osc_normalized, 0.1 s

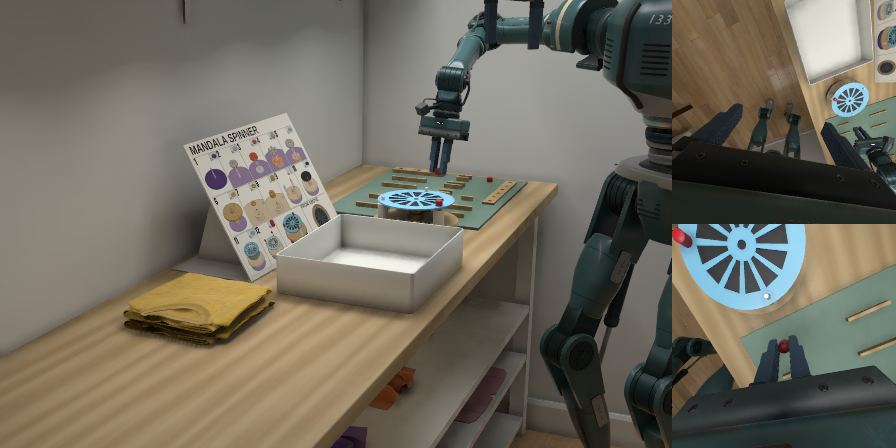R 355 -361 133, 20 6 -98, 39 -92 2, 15. L 507 51 477, 0 0 -100, 0 -100 0, 110. Base. Camera 1766 1499 668, -50 -82 -28, -86 52 0

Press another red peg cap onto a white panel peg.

[0.070, 0.047, -0.008, 0.000, 0.000, 0.000, 1.00, 0.000, 0.000, 0.000, 0.000, 0.000, 0.000, -1.00, 0.000, 0.000, 0.000]
